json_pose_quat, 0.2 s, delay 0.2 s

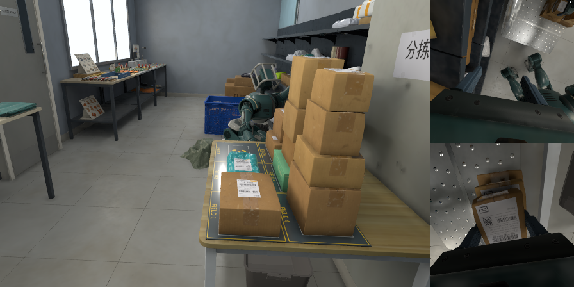R 445 -502 290, 0 1 -100, 74 -68 -1, 80. L 459 48 935, -2 2 -100, -68 -74 0, 84. Base. Camera 1463 -2081 1307, -65 68 -34, 72 70 3
{"right": {"position": [0.445, -0.502, 0.290], "rotation": [0.005, -0.916, -0.402, -0.003], "gripper": 0.080}, "left": {"position": [0.459, 0.048, 0.935], "rotation": [0.004, -0.932, 0.363, 0.015], "gripper": 0.084}, "base": [0.000, 0.000, 0.000]}

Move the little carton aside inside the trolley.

{"right": {"position": [0.443, -0.494, 0.307], "gripper": 0.074}}
